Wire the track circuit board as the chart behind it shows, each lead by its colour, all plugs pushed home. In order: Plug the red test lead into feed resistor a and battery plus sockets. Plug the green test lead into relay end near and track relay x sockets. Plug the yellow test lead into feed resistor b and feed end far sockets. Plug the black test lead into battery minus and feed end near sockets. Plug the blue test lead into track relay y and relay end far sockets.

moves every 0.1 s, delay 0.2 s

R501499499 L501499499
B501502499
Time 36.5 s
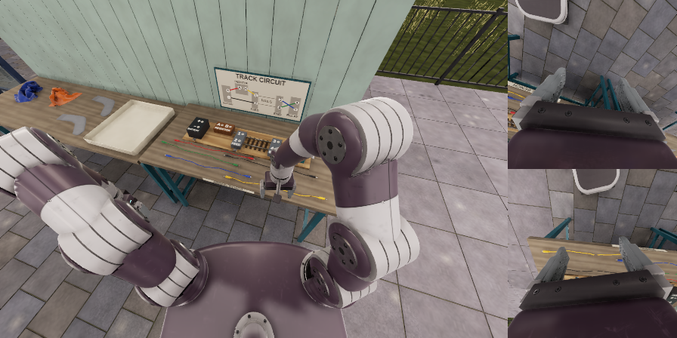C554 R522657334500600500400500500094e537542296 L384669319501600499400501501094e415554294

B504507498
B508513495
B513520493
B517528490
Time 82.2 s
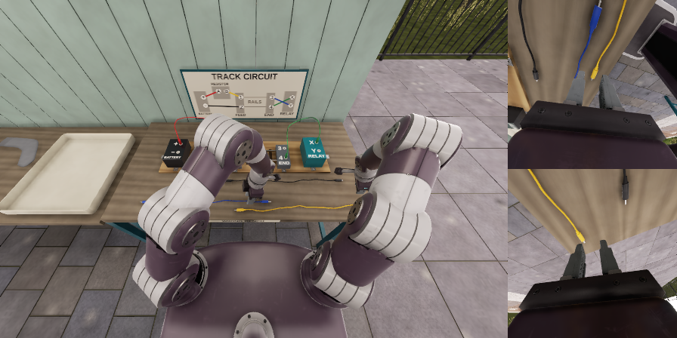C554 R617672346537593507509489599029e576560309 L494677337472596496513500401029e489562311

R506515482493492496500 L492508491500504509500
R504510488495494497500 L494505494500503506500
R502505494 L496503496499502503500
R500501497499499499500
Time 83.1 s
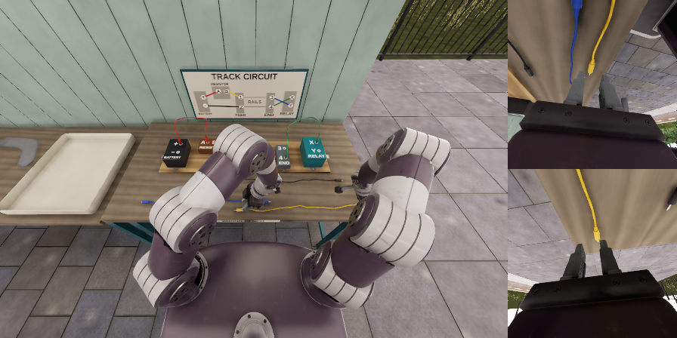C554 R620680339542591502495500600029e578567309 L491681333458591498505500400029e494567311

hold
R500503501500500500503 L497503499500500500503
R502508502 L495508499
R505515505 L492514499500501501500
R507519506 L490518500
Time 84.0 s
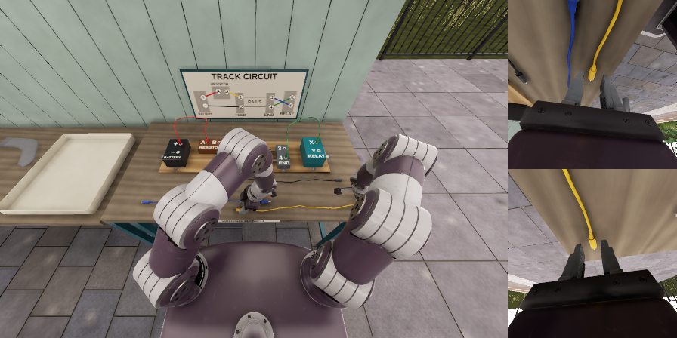C554 R624690341542591502495500600032e581574312 L487689333457590498504500400032e495572314

R502507500 L497507499
R500503500 L499504499
R499500499
hold
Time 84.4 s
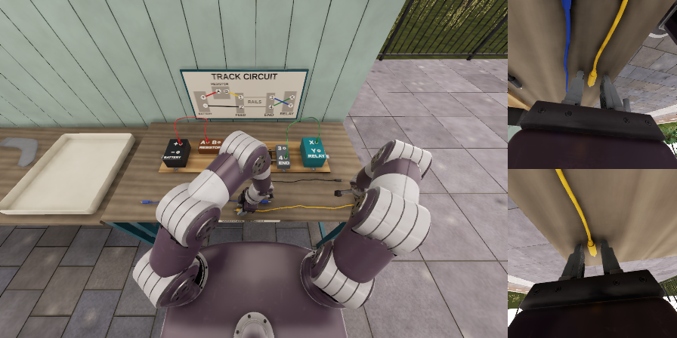C554 R626694342542591502495500600032e583580314 L485694333458591498504500400032e495576316

hold
hold
R499500499500500500468 L499499500500500500468
hold
R499499499
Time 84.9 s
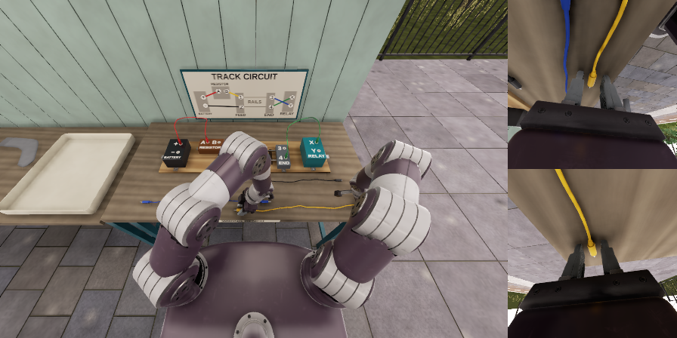C554 R626694342542591502495500600032e583580314 L485694333458591498504500400031e495576317

hold
hold
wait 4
R498496499 L500496499
R497491499 L501492499
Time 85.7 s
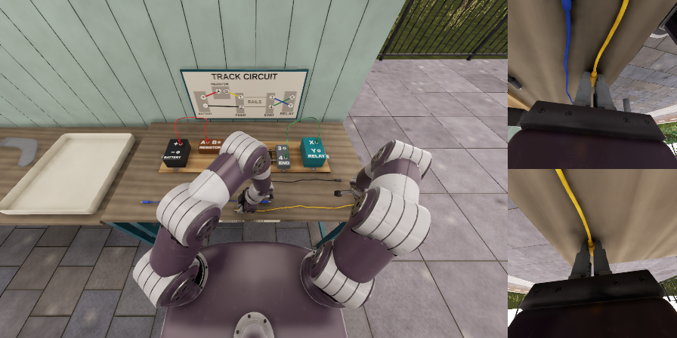C554 R626694342542591502495500600011e583580314 L485694334458591498504500400012e495576317

R495484499501501500500 L502486499500499499500
R493478500501502501500 L503481500501498498500
R491473502503505502500 L502476501502496496500
R489470504505508503500 L500474502502493494500
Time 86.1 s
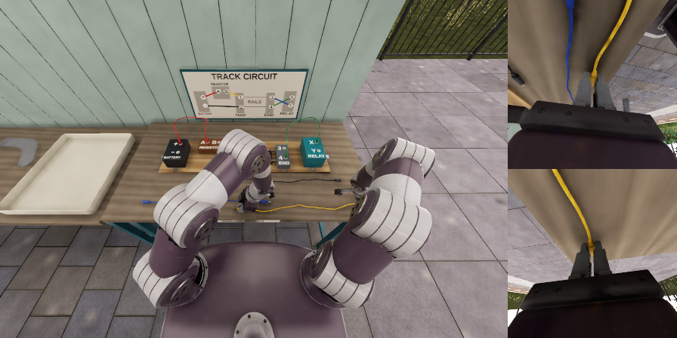C554 R624689342542591502496499600011e581575312 L486689334459591498505500400012e493572315

R487470505507512504500 L499475504502490491500
R485470507509514505500 L498477506503488489500
R485470508510515506500 L497477507503487488500
R485469508510516506500 L497477506503486488500
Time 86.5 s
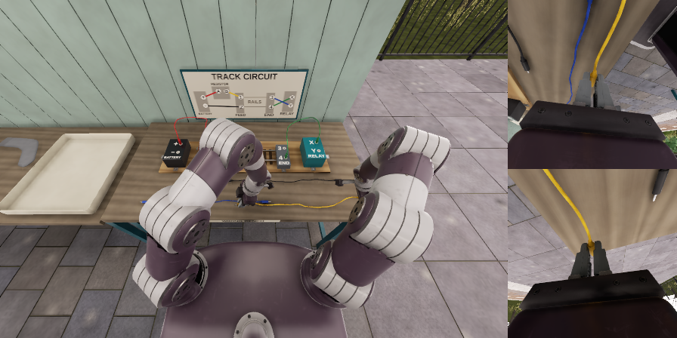C554 R619677344538593505512489599011e578564309 L486679335471596497519503402012e485561312

R485470508510516506500 L497477506504486488500
R484471509510516506500 L497477507504487487500
R481474510510515508500 L497477507504487487500
R476479513510514509500 L496477507503486488500
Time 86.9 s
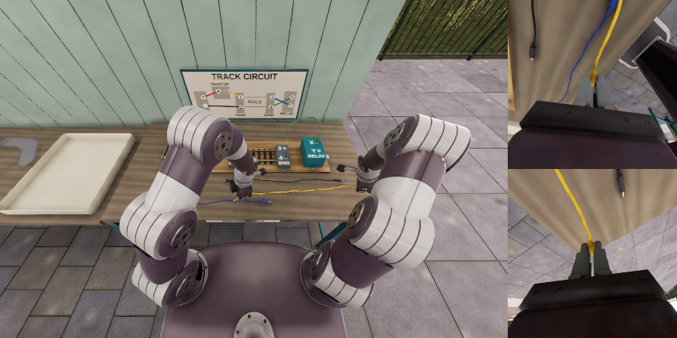C554 R614666348532594510532479592011e574557306 L486670338486599498536503407012e478554309

R471486517510512511500 L495479509504486488500
R467492519510511513500 L493482511504486488500
R464497521510510514500 L491486514505486489500
R462499523510509515500 L489490517506485490500
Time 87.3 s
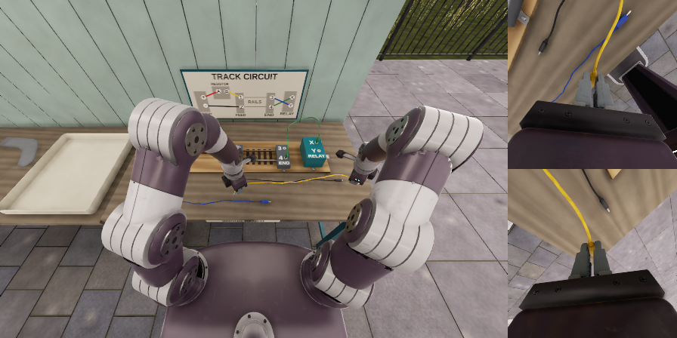C554 R602658355520596519555473579011e569550303 L484661343507600503556499417012e467546303

R459499524510508515500 L486495521507485491500
R458499525509507516500 L483498522507485491500
R455499526509505516500 L482498524507485491500
R452498528509503517500 L482498525507485491500
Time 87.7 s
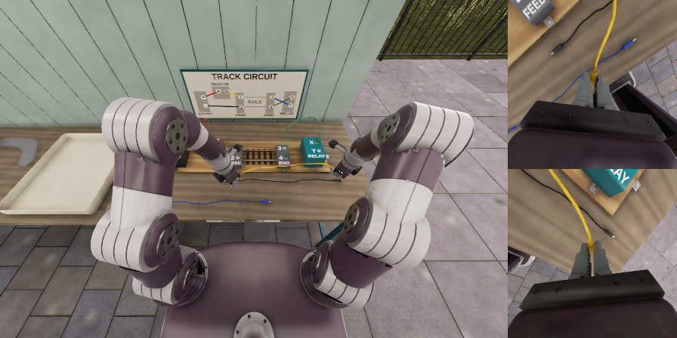C554 R588658363506596529568475569011e567550304 L480658350518598513570496429012e462546302

R449497529508501517500 L480498527508486491500
R448497531508499517500 L478497530510487490500
R447497531508498517500 L475497534511489489500
R446497531508498518500 L473497537511490488500
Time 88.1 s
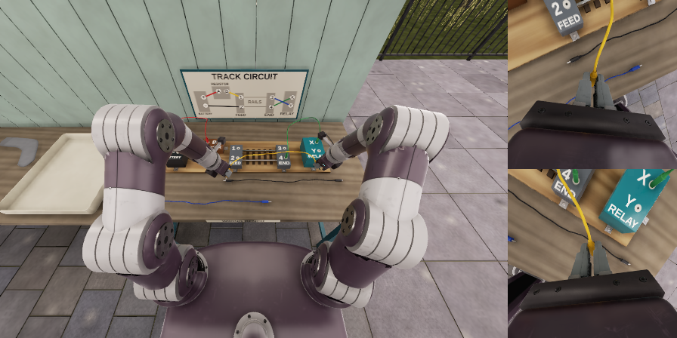C554 R565658377483590540576486564011e563554308 L471658363528591530584491446012e454550304

R446498531508498517500 L472497539512491488500
R448499531509498517500 L471497540513492488500
R449502530510498516500 L470498541514493489500
R450506529510497514500 L470500541515493491500
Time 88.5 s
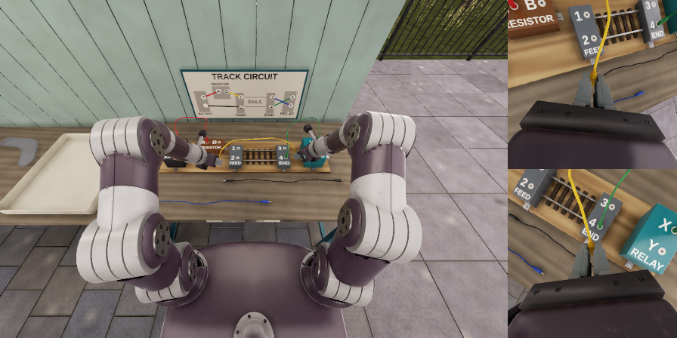C554 R544657390462579548576497565011e558561314 L460657379538579548588484456012e445559307

R451511529511497512500e486531521 L470505541516493494500e490518509
R452515529512497511500 L470511540516494497500
R452517529512498511500 L469517540517495500500
R453517527512498511500 L470519539518495503500
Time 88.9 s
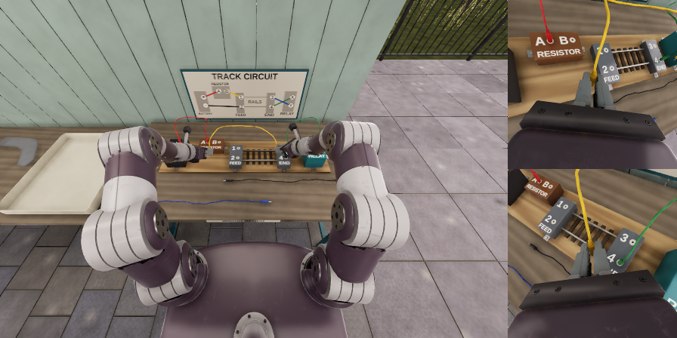C554 R523662402447563557573501568011e552573322 L447659397540563566591484461012e438571314

R458515524511498509500 L473518534517494504500
R465513519509498508500 L478515528515495503500
R475509513507498506500 L484511520511497502500
R484506509505499504500 L490506513507498502500
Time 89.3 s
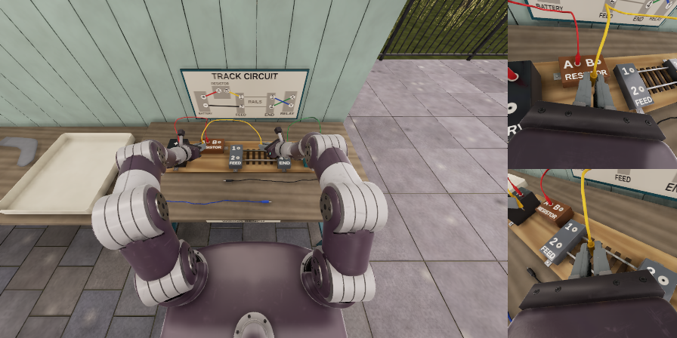C554 R507668411439549562571501570011e547586327 L437666410533549580593495464012e434585318

R492502504 L497502506504499501500
hold
hold
hold
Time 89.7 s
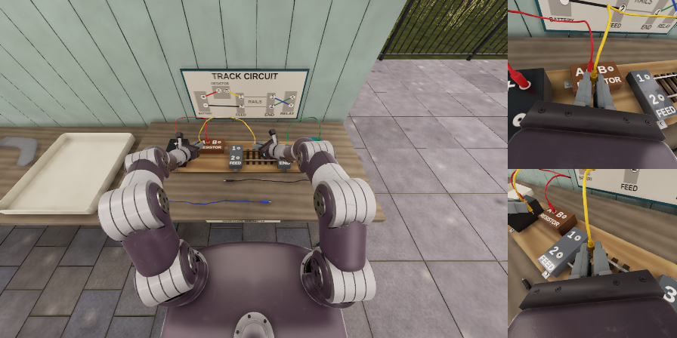C554 R501670414436542564571500571011e544595330 L433669416530542586594500466012e432594321

hold
hold
hold
hold
R503499498 L502498499
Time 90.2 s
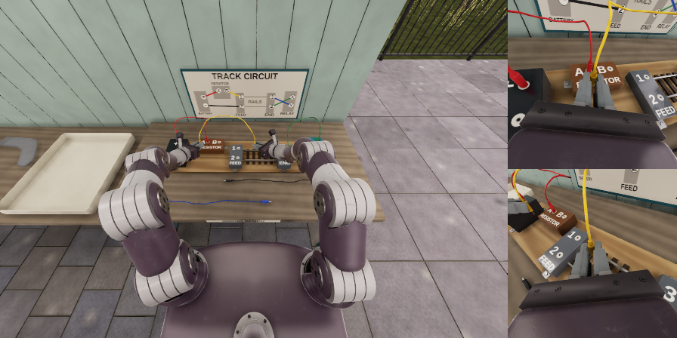C554 R501670415436543564571500571011e544595330 L433669416531542585594500466012e432594321

L503498499
R502499499
L501499499
hold
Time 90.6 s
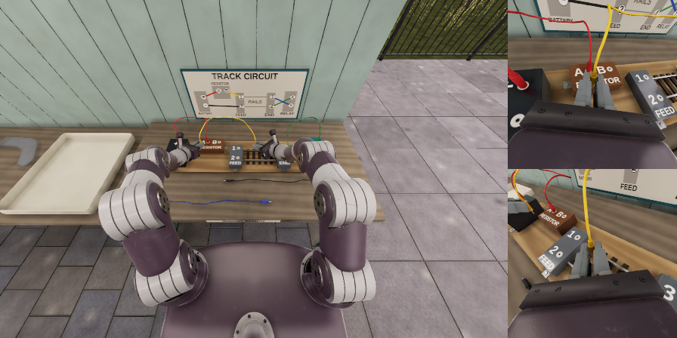C554 R502670414436542564571500571011e544595330 L434669416531542585594500466012e432594321

hold
R497499500 L504499501
R491500502 L509500505
R482501505 L516501512
R474501507 L522502517
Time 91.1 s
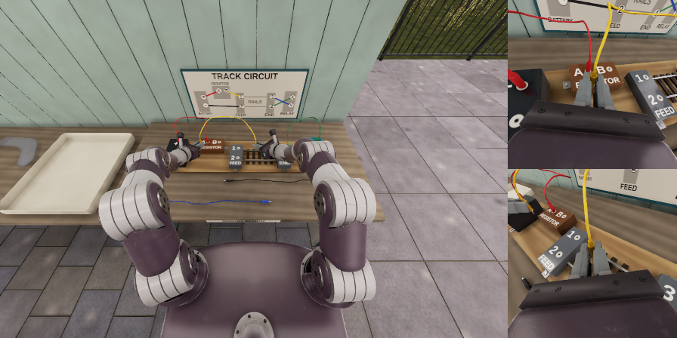C554 R501670415436543564571500571011e543595330 L435669416531542585594500466012e433595322

R469502508501500500500 L527502520
R467502509 L529502521
R470503507 L527503520500500500500
R475503506 L523504516
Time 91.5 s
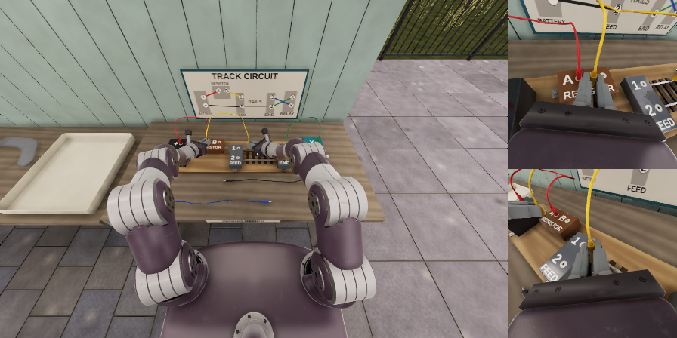C554 R489672418436542564570500571011e536600332 L444670424531542585594500466012e439598326

R482504504 L517505511
R489505502 L511505507
R494504500 L506504503
R497502500 L504502501
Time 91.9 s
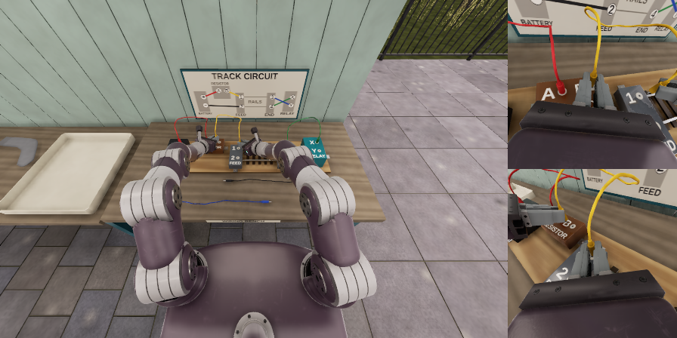C554 R480674421436542564570500571011e531604332 L452673430531543585594500466012e443603329

hold
R501499499
hold
hold
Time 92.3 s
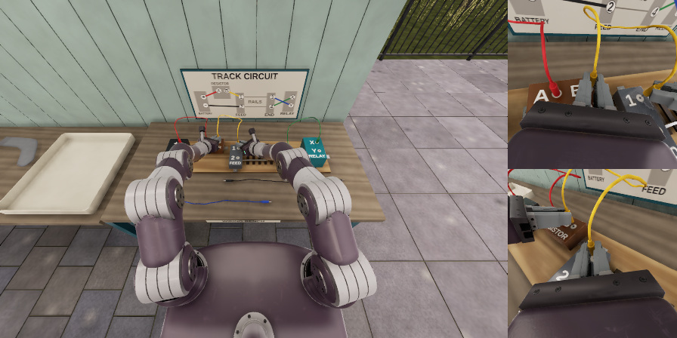C554 R478675421436542564570500571011e531606333 L454674431531542585594500466012e443604330

hold
R500500498 L500500499
R500500497
R500502497 L500501499
R501503498 L500503499
R501504499 L500504499
R501504499 L500503499
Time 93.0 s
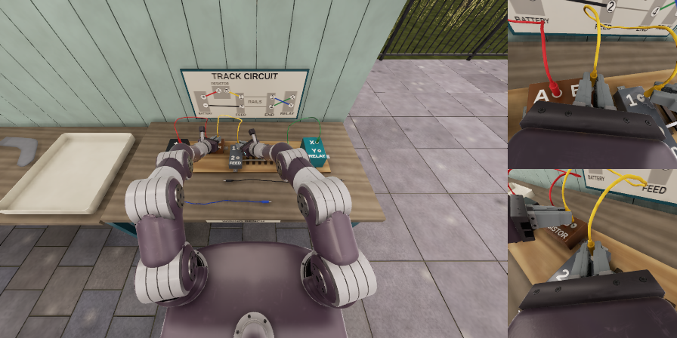C554 R478676421436542564570500571011e530606333 L453675432531542585594500466012e443605330

R501504499 L500503499
R501504499 L500503499
R501503499
hold
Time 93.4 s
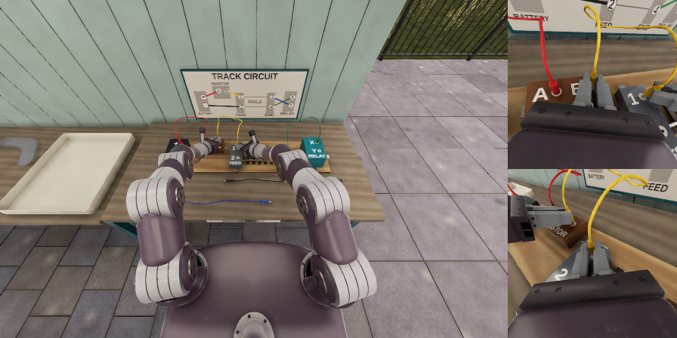C554 R478677421435541564570500571011e530608333 L453676432531542585594500466012e443606330

L500501499
hold
R501503498 L500501499
R501506498 L500504499
R501510499 L500507499
